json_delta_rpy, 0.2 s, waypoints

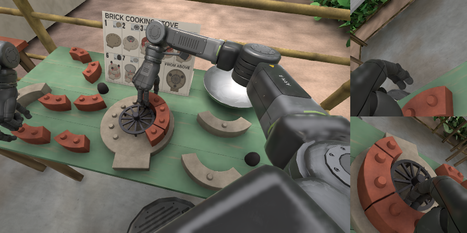R 490 -164 876, -1 -1 -100, -53 85 0, 44, tips 15 16 124, 23 74 126, 6 74 125, -10 43 56, -22 41 51. L 565 264 885, 0 0 -100, 79 -61 0, 64, tips 15 -7 124, 24 -86 126, 7 -86 125, -10 -40 66, -22 -39 60. Base. Head -29 52. Camera 93 -37 1341, 49 -30 -82, -48 -88 3

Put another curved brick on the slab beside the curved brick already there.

{"right": {"position": {"x": -0.1, "y": -0.2, "z": -1.0}, "grip": 0.30, "thumb": {"thumb_x": 3.1, "thumb_y": 33.9, "thumb_z": -9.2}, "index": {"index_x": -0.6, "index_y": -17.6, "index_z": -4.1}, "middle": {"middle_x": -0.7, "middle_y": -16.5, "middle_z": -5.2}, "ring": {"ring_x": -0.1, "ring_y": 0.3, "ring_z": -0.1}, "little": {"little_x": 0.4, "little_y": 0.0, "little_z": -0.1}}, "left": {"position": {"x": -0.1, "y": -0.1, "z": -0.1}, "thumb": {"thumb_x": 0.0, "thumb_y": -0.3, "thumb_z": 0.0}, "middle": {"middle_x": 0.0, "middle_y": 0.2, "middle_z": 0.0}, "ring": {"ring_x": 0.0, "ring_y": 0.0, "ring_z": 0.1}, "little": {"little_x": 0.1, "little_y": 0.0, "little_z": 0.0}}, "base": {"forward": 0.1, "left": 0.0, "turn_left": 0.0}, "head": {"pan": 0.1, "tilt": 0.0}}
